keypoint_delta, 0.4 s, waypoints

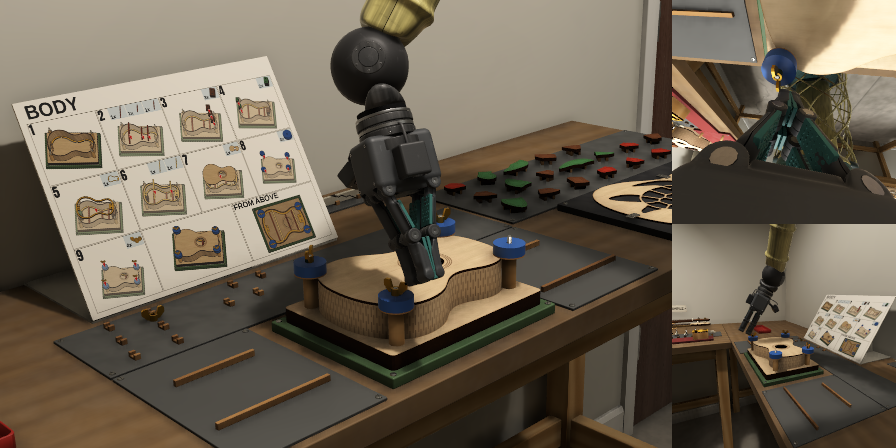R 77 428 1075, 21 88 -42, 89 0 45, 0. Base. Camera 1437, -1 33 94, 100 4 0

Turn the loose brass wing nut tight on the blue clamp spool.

R462501486500499500500499500 B500500500
